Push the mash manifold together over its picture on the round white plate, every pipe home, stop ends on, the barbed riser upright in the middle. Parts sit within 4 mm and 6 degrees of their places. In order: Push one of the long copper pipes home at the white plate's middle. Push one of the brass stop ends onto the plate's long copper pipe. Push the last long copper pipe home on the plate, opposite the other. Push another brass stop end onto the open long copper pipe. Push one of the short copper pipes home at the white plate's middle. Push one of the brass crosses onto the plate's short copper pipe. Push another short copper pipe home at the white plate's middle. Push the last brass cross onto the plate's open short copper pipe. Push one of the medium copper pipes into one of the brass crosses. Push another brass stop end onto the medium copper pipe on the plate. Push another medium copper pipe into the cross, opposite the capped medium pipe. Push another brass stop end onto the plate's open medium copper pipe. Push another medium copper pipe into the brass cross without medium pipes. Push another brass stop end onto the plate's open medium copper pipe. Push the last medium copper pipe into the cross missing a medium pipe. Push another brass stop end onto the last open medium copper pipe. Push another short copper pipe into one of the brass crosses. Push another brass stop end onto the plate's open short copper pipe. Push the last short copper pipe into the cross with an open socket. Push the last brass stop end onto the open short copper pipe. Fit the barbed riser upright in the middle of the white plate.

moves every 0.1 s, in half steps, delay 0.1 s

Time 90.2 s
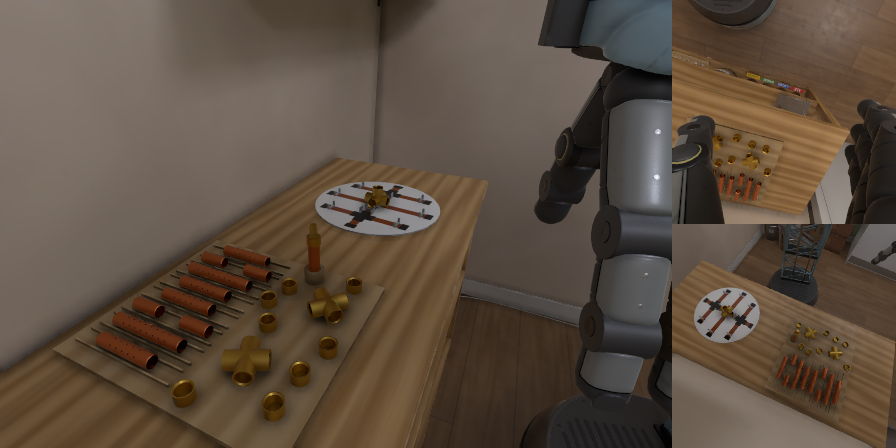C528 R544532302500600500481500402152t500408676i530590678m500590678r470590678e620395356

hold
Ri500503499r500503499
Ri500513494r500513494
Ri500520490r500520490
Ri500528482r500528482
Ri500522485r500522485
Ri500515489r500515489
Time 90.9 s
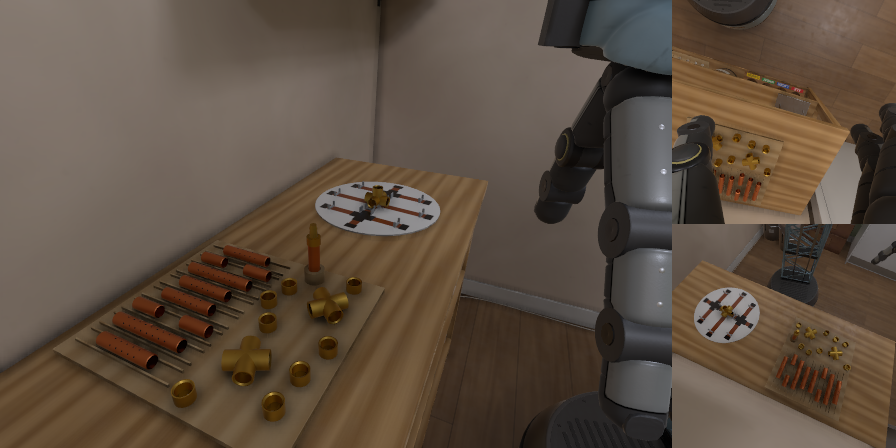C528 R544532302500600500481500402152t500407676i530614666m500590678r470614666e620395356

Ri500507494r500507494
hold
Ri500501499r500501499
B505500497
Ri500503497r500503497 B518500491
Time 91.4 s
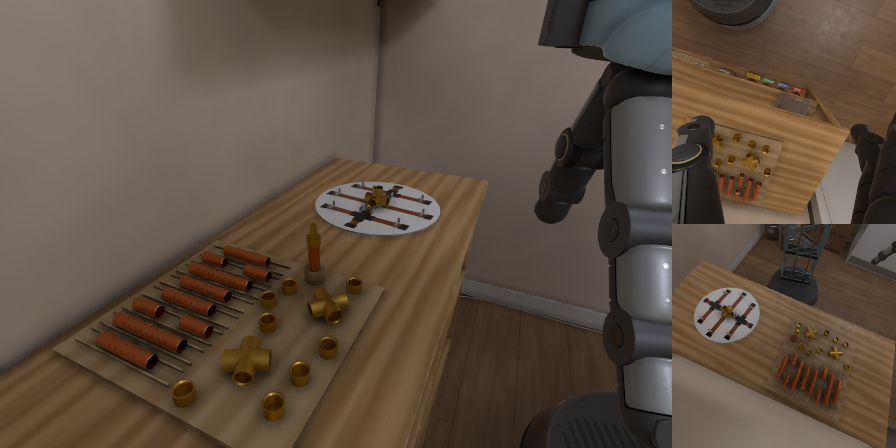C528 R544532302500600500481500402152t500407676i530621660m500590678r470621660e620395356

Ri500504496r500504496 B535499482
B547499476
R495502503i500503497r500503497 B551499474
B546499477
B533499482
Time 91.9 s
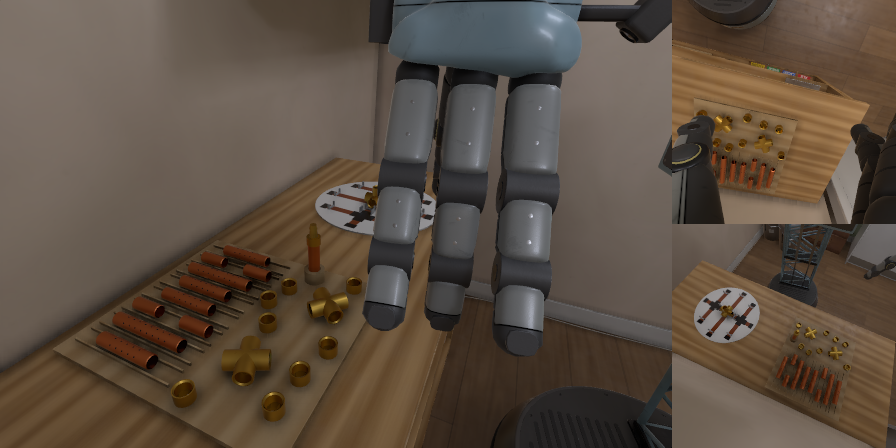C528 R520532318500600500474500403152t500407676i530621661m500590678r470621661e603395364

Ri500503497r500503497 B516500491
hold
Ri500503497r500503497
Ri500503497r500503497
Ri500503497
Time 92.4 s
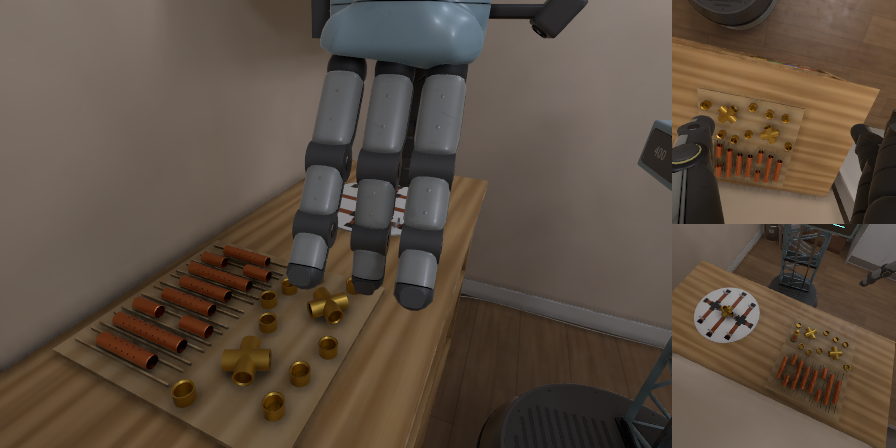C528 R513532323500600500472500404152t500407676i530619662m500590678r470619662e594395369

Ri500506494r500506494
hold
hold
hold
R500504500
R500514500e500514500
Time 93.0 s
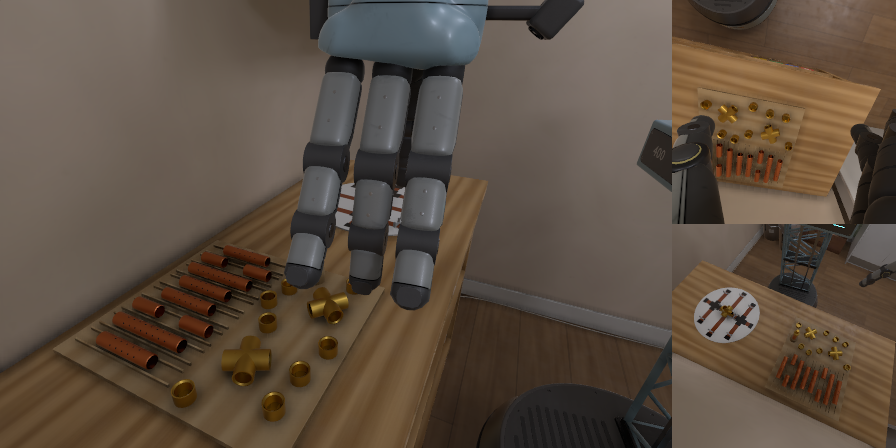C528 R513532323500600500472500404152t500407676i530619662m500590678r470619662e594395369

R500526500e501528502
R501536502e503540500
R500544500e500544500
R500554500e494548499
R500554500e494546499
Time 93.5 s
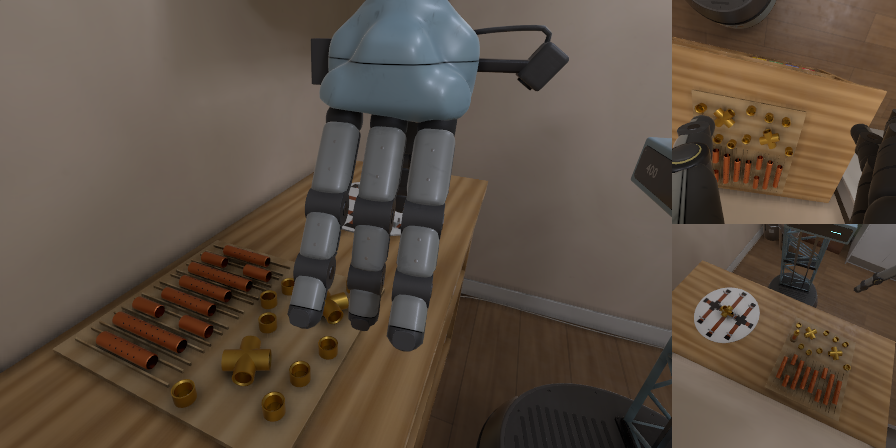C528 R513541323500600500472500404152t500407676i530619662m500590678r470619662e594402369

R501546502e499544498
R501542502e502542499
R500542500e500542500
R500540500e500542500
R500542500e500542500
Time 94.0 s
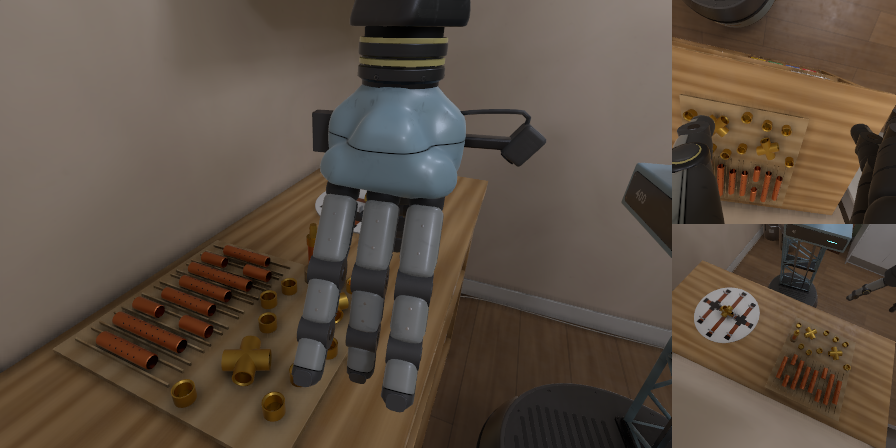C528 R513555323500600500472500404152t500407676i530619662m500590678r470619662e593416369

R500540500e501542502
R500542500e500542500
R500540500e503542500
R501544502e500544500
R500544500e500544500
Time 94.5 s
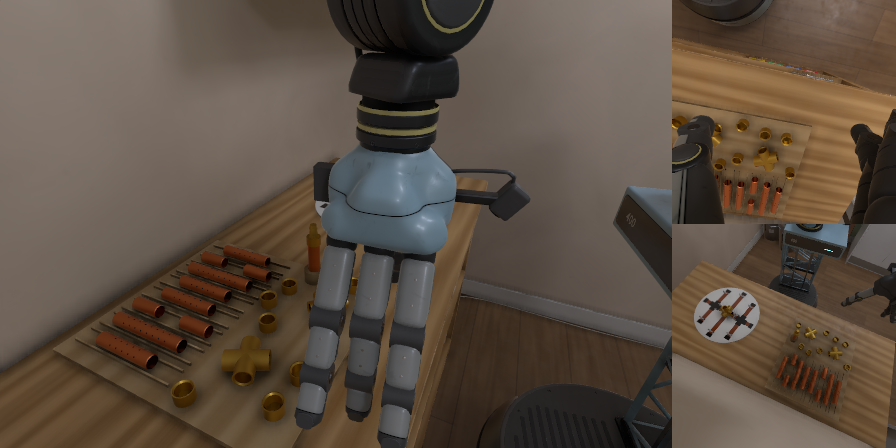C528 R513564323500600500472500404152t500407676i530619662m500590678r470619662e593425369

R500542500e500542500
R500538500e503542500
R501542502e503544500
R500544500e500546500
R500544500e500544500
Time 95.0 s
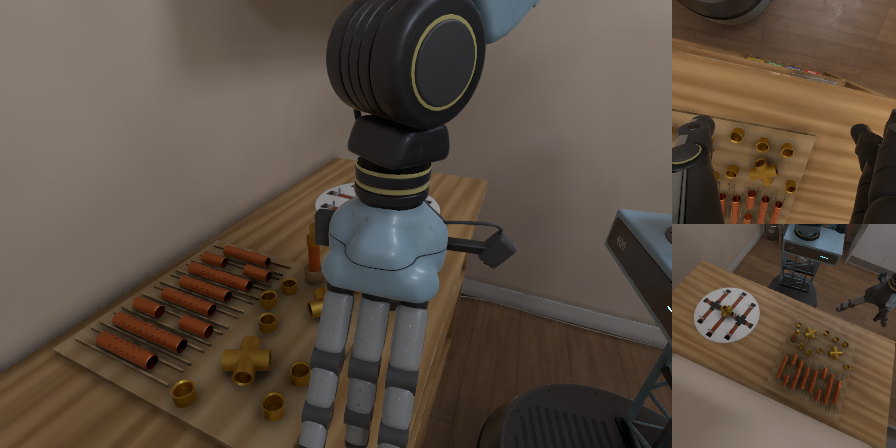C528 R513577323500600500472500404152t500407676i530619662m500590678r470619662e593438369

R500538500e503542500
R501528502e507536502
R500516500e506524501
hold
hold
